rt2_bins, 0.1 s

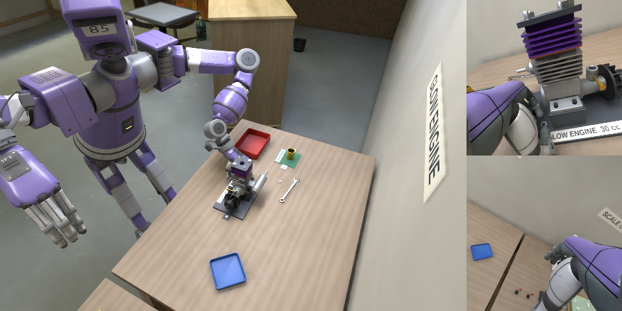R 447 -381 385, 0 0 -100, 100 0 0, 96, tips 15 -12 123, 21 106 124, 4 106 125, -13 107 122. L 452 143 4, 13 -28 -95, -91 -41 0, 9, tips 18 -30 106, 18 -65 108, 6 -43 74, -10 -41 66. Base. Camera 876 -425 796, -46 58 -68, 79 61 -1

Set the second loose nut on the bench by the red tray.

0 128 128 128 128 128 128 0 128 128 128 128 128 128 128 128 128 128 128 128 128 128 128 128 128 128 245 128 125 128 128 130 128 128 128 128 128 128 128 128 128 128
